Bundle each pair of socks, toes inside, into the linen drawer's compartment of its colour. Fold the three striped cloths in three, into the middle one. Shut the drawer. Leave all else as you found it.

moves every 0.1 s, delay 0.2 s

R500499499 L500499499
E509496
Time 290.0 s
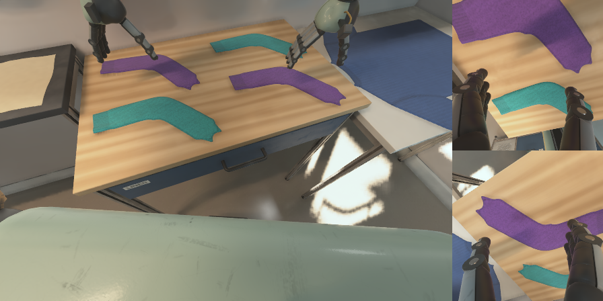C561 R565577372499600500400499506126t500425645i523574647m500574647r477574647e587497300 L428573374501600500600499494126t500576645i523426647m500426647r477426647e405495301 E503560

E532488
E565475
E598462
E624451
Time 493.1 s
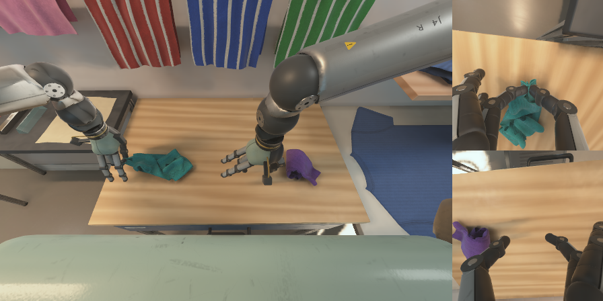C558 R523617309500600500400500500060t500460645i523602629m500538646r477602629e590515312 L408632328501600499496501600000t500511643i523423645m500494642r477422645e363539277 E500557

L510490499e505492507
L511490499e507487508
L511490499
L512490499
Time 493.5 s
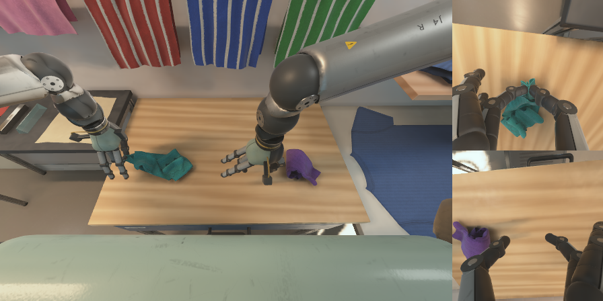C558 R523617309500600500400500500060t500460645i523602629m500538646r477602629e590515312 L412628328501600499496501600000t500511643i523423645m500494642r477422645e365535279 E500557

L512491499
L509493500
L506496500
hold
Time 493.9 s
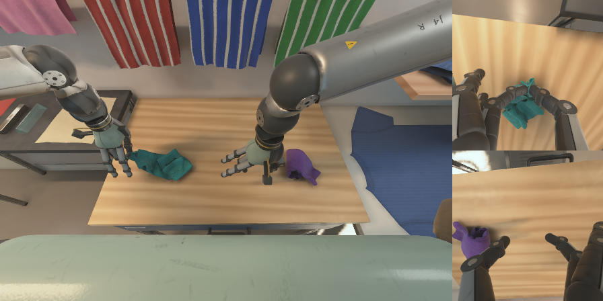C558 R523616309500600500400500500060t500460645i523602629m500538646r477602629e590515312 L416623328501600499496501600000t500511643i523423645m500494642r477422645e366533281 E500557

hold
L501499499
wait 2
L502498499
L503497499500501500500e504492503
L506495499e505488504
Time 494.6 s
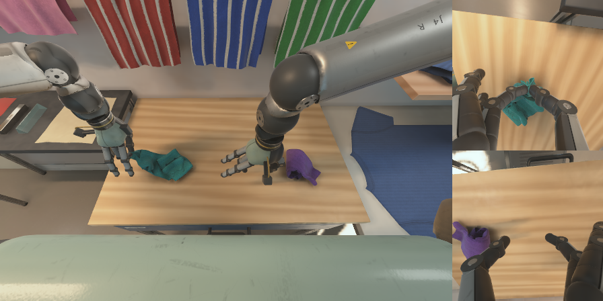C558 R523616309500600500400500500060t500460645i523602629m500538646r477602629e590515312 L417623329501600499496501600000t500511643i523423645m500494642r477422645e367532281 E500557

L508493498501502501500e506490505
L512492498e506493507
L514491499500502500500e507493508
L515490499500503500500
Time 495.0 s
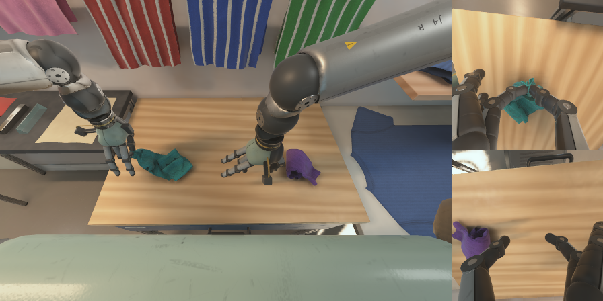C558 R523617309500600500400500500060t500460645i523602629m500538646r477602629e590515312 L420621328500600499498501600000t500511643i523423645m500494642r477422645e369528283 E500557

L516491498500504500500
L517493497500503500500
L517494497500503500500
L517495498500504499500
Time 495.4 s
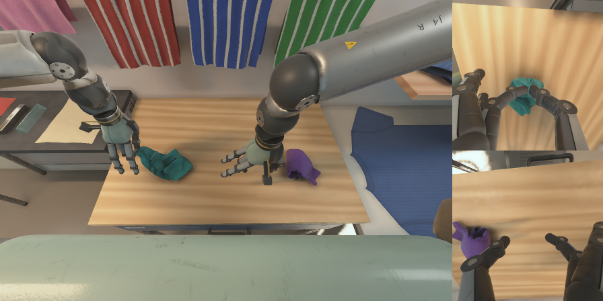C558 R523616309500600500400500500060t500460645i523602629m500538646r477602629e590515312 L426617328500600499502501600000t500511643i523423645m500494642r477422645e372525286 E500557

L517497498500504499500
L517499497500505500500
L517500496501506500500
L517501495501506500500
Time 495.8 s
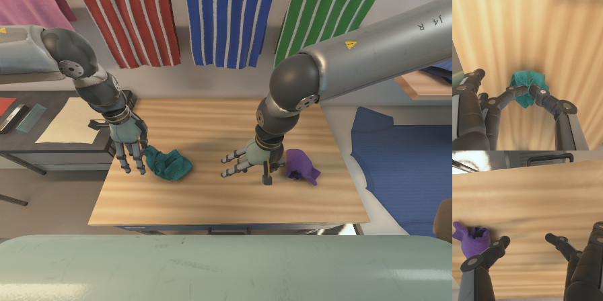C558 R523616309500600500400500500060t500460645i523602629m500538646r477602629e590515312 L433616328500600499508501600000t500511643i523423645m500494642r477422645e376524291 E500557

L518502495500506500500
L518503495500506500500e513495512
L518503494500506500500
L517503494500506500500
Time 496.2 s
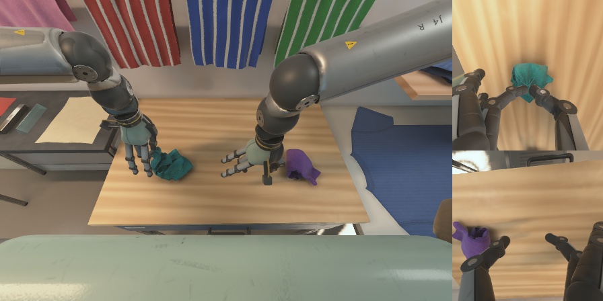C558 R523616309500600500400500500060t500460645i523602629m500538646r477602629e590515312 L441617326500600500517500598000t500511643i523423645m500494642r477422645e380522295 E500557

L516504493500507499500
L516504494500507499500
L515505494500506500500
L515506494500506500500
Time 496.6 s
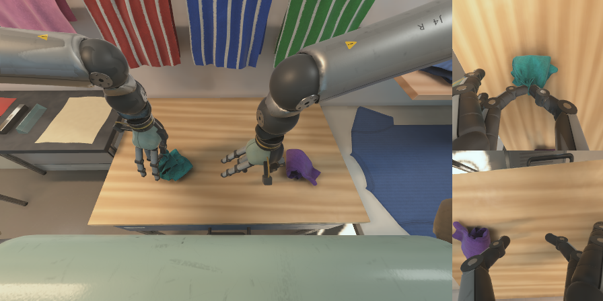C558 R523616309500600500400500500060t500460645i523602629m500538646r477602629e590515312 L448619324500600500527500596000t500511643i523423645m500494642r477422645e385522299 E500557

L514507494500506500500
L514508493500506500500
L513510492500505500500
L513511493500505499500
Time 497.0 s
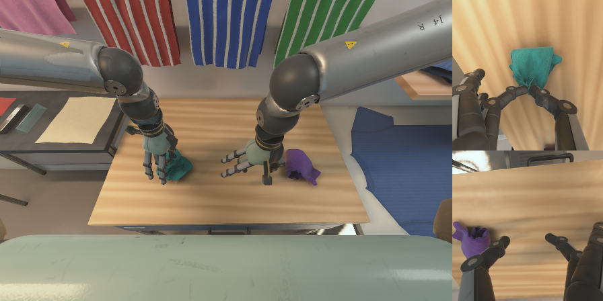C558 R523616309500600500400500500060t500460645i523602629m500538646r477602629e590515312 L453622322500600500534500594000t500511643i523423645m500494642r477422645e389523303 E500557

L512511494500506499500
L512511494501506500500
L512512493501506500500
L511512493500505500500e514504510
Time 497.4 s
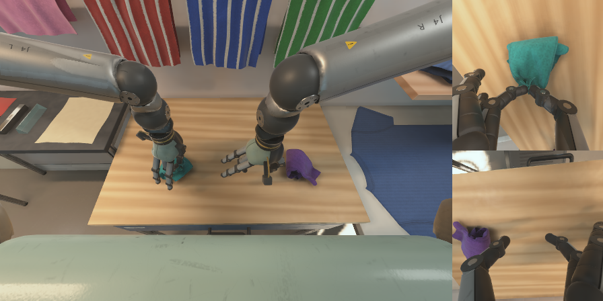C558 R523616309500600500400500500060t500460645i523602629m500538646r477602629e590515312 L459627319500600500543500590000t500511643i523423645m500494642r477422645e395526309 E500557

L510511494500504500500
L509512495500503500500
L509512495500503500500e507515508
L507509496
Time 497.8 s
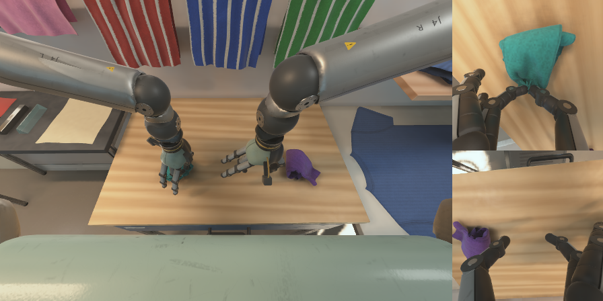C558 R523617309500600500400500500060t500460645i523602629m500538646r477602629e590515312 L464633317500600500549500587000t500511643i523423645m500494642r477422645e400528313 E500557

L505507496500502500500
L503505497
L502503498
hold
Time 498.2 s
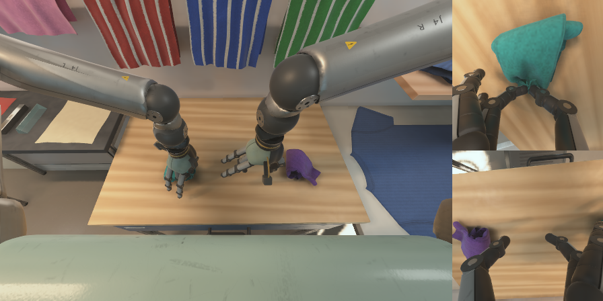C558 R523616309500600500400500500060t500460645i523602629m500538646r477602629e590515311 L467637315500600499552501585000t500511643i523423645m500494642r477422645e402532315 E500557

hold
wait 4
L499500499
hold
hold
